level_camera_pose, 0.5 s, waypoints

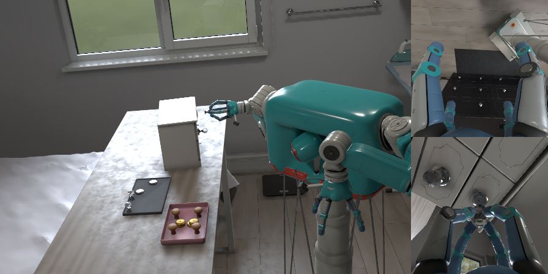R -63 888 2267, -100 0 -8, -1 -98 20, 22, tips 0 -17 123, 18 0 122, 0 18 123, -17 0 122. L 273 791 1140, 2 100 -1, -69 2 73, 126, tips 0 73 123, 73 0 123, 0 -73 123, -73 0 123. Base. Camera 1065, -4 41 91, 99 11 0
R484722817400500492499402520022t500500500i500500500m500500500r500500500 L568698535502600499431502573126t500500500i500500500m500500500r500500500 B500500500

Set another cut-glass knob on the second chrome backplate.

R480722816400501492497402519007t500509496i487500494m500486493r513500494
